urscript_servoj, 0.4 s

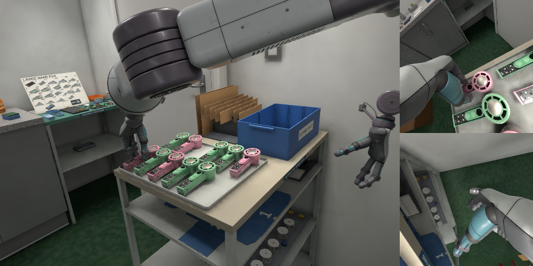R joints -17 13 -5 137 26 -97 142, 302 -120 789, 39 72 -58, -41 -42 -81, 119, tips 21 -14 152, 30 130 154, 6 130 155. L joints 78 53 -81 73 61 -58 45, 788 457 857, -23 -6 -97, -92 -30 24, 11, tips 21 -35 154, 24 -79 155, 9 -54 91. Torso joints 540. Base. Camera -59 763 1237, 78 -53 -33, -58 -81 -7
servoj([-0.2997, 0.2304, -0.0952, 2.3932, 0.4577, -1.6847, 2.4773]) # right
rq_move(0) # right
set_thumb([0.021, -0.014, 0.152]) # right
set_index([0.030, 0.130, 0.154]) # right
set_middle([0.006, 0.130, 0.155]) # right
servoj([1.3577, 0.9252, -1.4076, 1.2781, 1.0688, -1.0143, 0.7897]) # left
rq_move(231) # left
set_thumb([0.021, -0.035, 0.154]) # left
set_index([0.024, -0.079, 0.155]) # left
set_middle([0.009, -0.054, 0.091]) # left
set_torso([0.540])
set_base([0.000, 0.000, 0.0000])

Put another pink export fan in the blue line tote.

servoj([-0.3013, 0.2306, -0.0947, 2.3936, 0.4582, -1.6836, 2.4768]) # right
servoj([1.3912, 0.9545, -1.3827, 1.3326, 1.0820, -1.0756, 0.7784]) # left
rq_move(255) # left
set_thumb([0.023, -0.055, 0.148]) # left
set_index([0.027, -0.060, 0.149]) # left
set_middle([0.009, -0.055, 0.085]) # left
set_base([0.000, 0.000, -0.0001])
